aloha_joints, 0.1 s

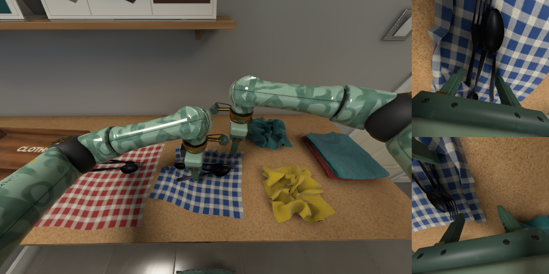R joints 104 27 -95 92 122 -101 15, 540 -104 876, 0 2 -100, 99 -15 0, 70. L joints 82 17 -77 103 116 -126 31, 456 31 839, 0 0 -100, -100 9 0, 68. Torso joints 230. Base. Head 0 46. Camera 195 0 1265, 70 0 -72, 0 -100 0
[1.427, 0.303, -1.341, 1.804, 2.022, -2.196, 0.541, 0.62, 1.812, 0.464, -1.667, 1.603, 2.132, -1.763, 0.261, 0.64, 0.230, 0.000, 0.000, 0.000, 0.001, 0.799]

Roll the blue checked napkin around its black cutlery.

[1.423, 0.300, -1.336, 1.790, 2.016, -2.197, 0.521, 0.57, 1.813, 0.465, -1.667, 1.604, 2.133, -1.763, 0.261, 0.64, 0.230, 0.000, 0.000, 0.000, 0.001, 0.798]
